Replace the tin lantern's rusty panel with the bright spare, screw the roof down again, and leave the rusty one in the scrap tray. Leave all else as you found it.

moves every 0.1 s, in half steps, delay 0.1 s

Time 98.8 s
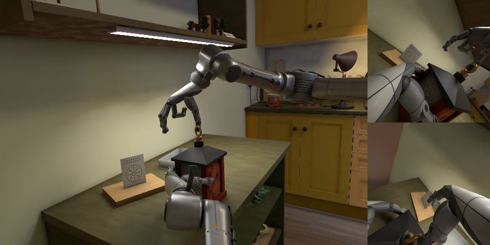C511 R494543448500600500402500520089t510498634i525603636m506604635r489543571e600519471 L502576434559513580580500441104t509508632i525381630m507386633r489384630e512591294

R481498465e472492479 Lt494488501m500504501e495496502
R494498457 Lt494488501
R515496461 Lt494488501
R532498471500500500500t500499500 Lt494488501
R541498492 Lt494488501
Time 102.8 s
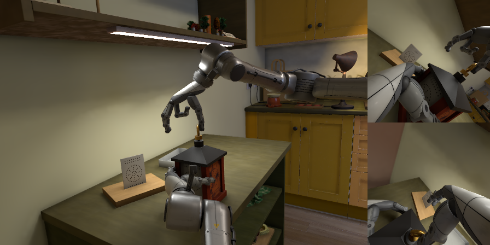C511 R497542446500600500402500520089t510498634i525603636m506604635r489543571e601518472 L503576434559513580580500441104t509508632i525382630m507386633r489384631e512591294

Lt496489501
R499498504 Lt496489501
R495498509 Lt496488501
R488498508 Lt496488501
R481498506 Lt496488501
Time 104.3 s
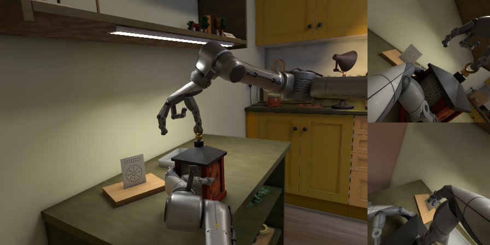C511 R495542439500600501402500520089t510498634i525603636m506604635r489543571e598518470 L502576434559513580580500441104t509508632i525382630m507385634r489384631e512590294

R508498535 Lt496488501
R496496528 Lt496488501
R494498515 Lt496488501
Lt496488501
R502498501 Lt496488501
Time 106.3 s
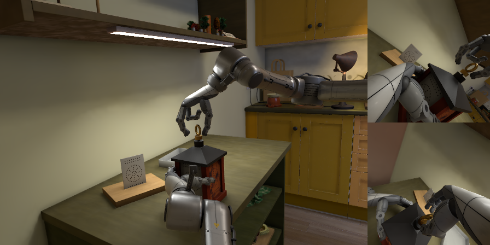C511 R506545443496600501402496520037t514524634i525577636m506577635r489543571e609523477 L503576434559513580580500441104t509508632i525382630m507385634r489384631e512590294

R508506496 Lt496488501e495498502
R503504497 Lt496488501i500510504
R503500499 Lt496488501
Lt496488501
Lt495488501i500512504r501507502
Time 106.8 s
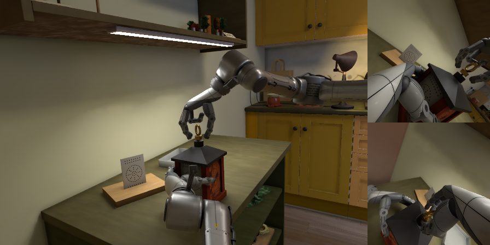C511 R507548442495600501402495520036t514525634i525576636m506577635r489543571e611523477 L502576434559513580580501441104t509508632i525381630m507385634r489384631e512590294

Rt501503500i500496500m500497500 Lt495488501
Rt501507500i500492500m500493500 Lt495488501
Rt502510500i500489500m500490500 Lt495488501
Rt501507500i500494500m500495500 Lt495489501i499512504
Ri500495500m500495500 Lt496489501r500507502
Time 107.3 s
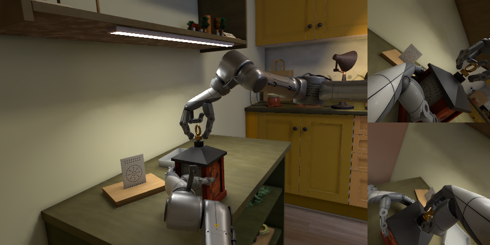C511 R507548443495600501402495520024t515530634i525569636m506571635r489543571e611523477 L502576434559513580581500441104t509508632i525381630m507385634r489384631e512590294

Rt500501499i500498499m500499499 Lt496488501
R503500499t500505498i500496499m500497499r500500498 Lt496488501
Rt501509497i499495498m500497498r500500497 Lt495488501
R503498499t501510498m500497499r500500497 Lt495488501m501504500
R503494499t500509498i499495498m500497499r500500497 Lt495488501
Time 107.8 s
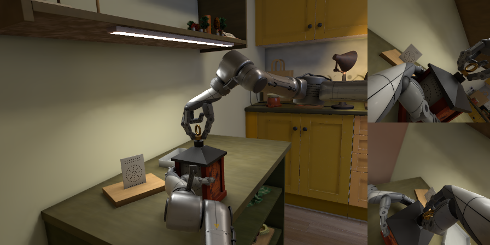C511 R507548443495600501402495520016t516534634i526565635m506566634r489544570e611523477 L502576434559513580581500441104t509508632i525381630m507385634r489384631e512590294

R503486499t500509498r500500497 Lt495488501
R503478499t500510497i499493498r500500497 Lt495488501
R503474499t500510497m500498499r500501497 Lt495488501m500504501
R503478499t500510497r500501497 Lt495488501
R503484499t500509498i499492498m500497499r500501497 Lt496488501
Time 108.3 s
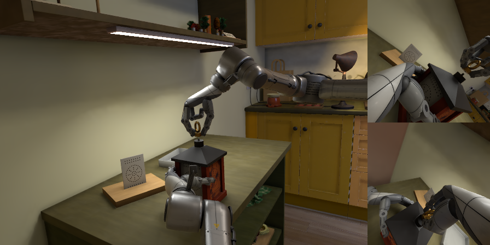C511 R507544443495600501402495520013t516535634i526566635m506564634r489544565e611521477 L503576434559513580580500441104t509508632i525381630m507386633r489384631e512590294

Rt500509498r500501497 Lt496488501
Rt500509497 Lt496488501
Rt500511497m500497499r500501498 Lt496488501
Rt500511497i498492498r500501499 Lt496488501i500512504
R505496504t500511497 Lt496488501
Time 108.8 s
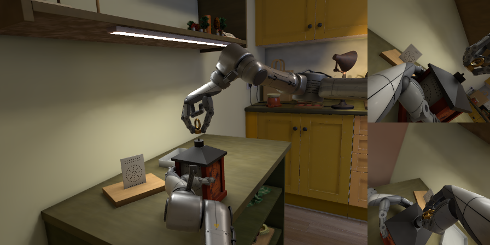C511 R507543443495600501402495520013t516535634i526565636m506563634r489545561e610520477 L503576434559513580580500441104t509508632i525381630m507386634r489384631e512590294

R513492516500498500500t500511497 Lt496488501
R528492534500496500500t500511497 Lt496488501
R545504557500494500500t500511497 Lt496488501
R557522570497494501500t500511497 Lt496488501
R560544573497492501500t500511497 Lt496488501
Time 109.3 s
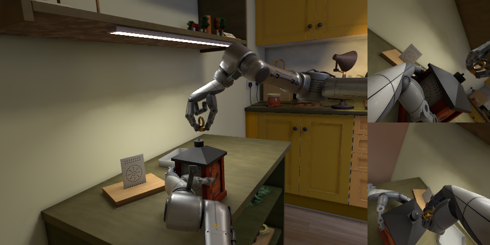C511 R512542449495600502402495518013t516535634i526565636m506563634r489546560e617520480 L502576434559513580580500441104t509508632i525381630m507386634r489384631e512590294

R555564569498492499500t500511497 Lt496488501
R548578560500492500500t500511497 Lt496488501
R540588549500492500500t500511497 Lt496488501
R534598540500492500500t500511497 Lt496488501
R527604531499492497500t500511497 Lt496488501
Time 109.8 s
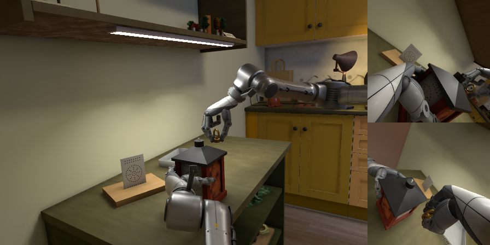C511 R525559465495600500401495511013t516535634i526565636m506563634r489546560e637530486 L503576434559513580580500441104t509508632i525381630m507386634r489384631e512590294

R521606523498492499500t500511497 Lt496488501
R513604516500494500500t500511497 Lt496488501
R510602508500494500500t500511497 Lt496488501
R505590504t500511497 Lt496488501
R504570500t500511497 Lt496488501
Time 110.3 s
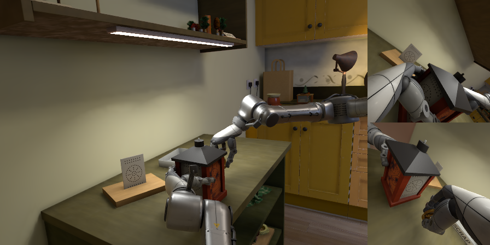C511 R530586472496600499400496504013t516535634i526565636m506563634r489546560e645544484 L503576434559513580580500441104t509508632i525381630m507386634r489384631e512590294

R503548499t500510497 Lt496488501
R503524499502498501500t500510497 Lt496488501
R501510498t500506499i499495499m500498500 Lt496488501
R501500498t500501500i500499500m500499500 Lt496488501
Rt500499500i500501500m500501500 Lt496488501
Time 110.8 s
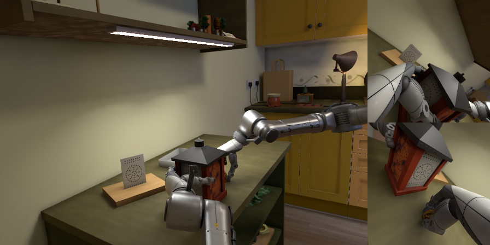C511 R530598472496600499400496503013t516535634i526565636m506563634r489546560e646550483 L503576434559513580580500441104t509508632i525381630m507386634r489384631e512590294

Lt496488501
Rt500499500i500501500m500501500 Lt496488501
Rt500498500m500501500 Lt496488501
Rt499494500i499504499m500505499 Lt496488501
Rt499492500i499507498m500507500r500498505 Lt496488501
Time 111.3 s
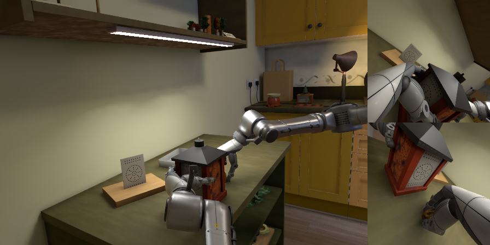C511 R530598472496600499400496503016t516534634i526567637m507565634r489546560e645550482 L503576434559513580580500441104t509508632i525381630m507386634r489384631e512590294

Rt499491501i500506499m500506501r500497507 Lt496488501
Rt499492501i501503500r500497507 Lt496488501
Rt499493501i501499500r500499506 Lt496488501
Rt499493501 Lt496488501
Rr500501503 Lt496488501
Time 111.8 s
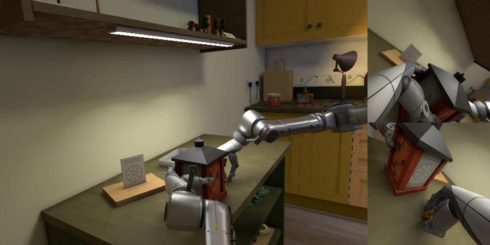C511 R530598472496600499400496503028t515529633i526573635m507572635r489543568e645550482 L503576434559513580580500441104t509508632i525381630m507386634r489384631e512590294

Lt496488501
Rt499495501r500500501 Lt496488501m499504500
R503494499t498491501i500504500m500504500 Lt496488501
R503482499t498490501 Lt496488501
R503460499499502502500e497476508 Lt496488501
R501434496497502501500t500503500 Lt496488502
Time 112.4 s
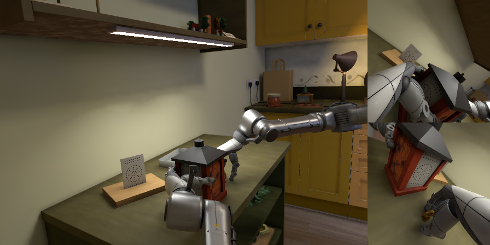C511 R530597472496600499400496503038t514520635i526575635m507575635r489543571e645550483 L503576434559513580580500441104t509508632i525381630m507386633r489384631e512590294

R502414494496506500500t500502499i500504500m500504500 Lt496488502m500504501
R500400489490512503500i500506500m500506500 Lt496488502
R497396484486518503500 Lt496487501r501506501
R494396476482522504500t500499500 Lt496486502i499510503r501505501
R488396470477526504500 Lt496486502
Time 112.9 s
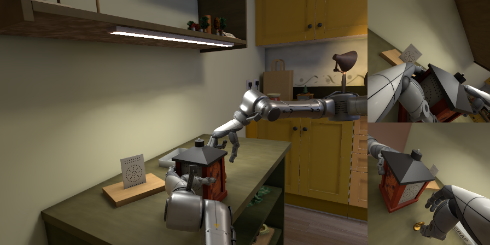C511 R530576470493600493401494511044t514520634i526581635m507581635r489543571e645540485 L503576434559513580580500441104t509510632i525382631m507387634r489385631e512590294

R480400463477528504500 Lt496487502r500505501
R471406457477526504500 Lt496487502
R464414448477526504500e444468494 Lt496487502
R455424443479526505500e438476490 Lt496486502
R449434436479528505500 Lt496486502
